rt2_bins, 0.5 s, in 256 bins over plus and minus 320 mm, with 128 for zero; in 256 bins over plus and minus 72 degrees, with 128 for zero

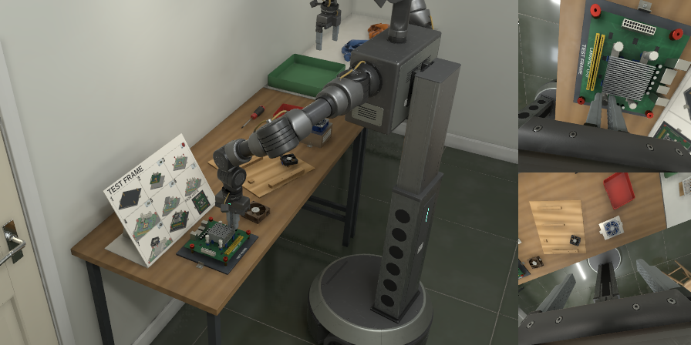R 376 -91 489, 0 0 -100, 0 -100 0, 110. L 288 623 76, -1 0 -100, 99 15 -1, 11. Base. Camera -740 1876 1400, 49 -67 -56, -80 -59 1

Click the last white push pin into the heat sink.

0 128 128 128 128 128 128 0 128 128 123 128 128 128 241 128 128 128
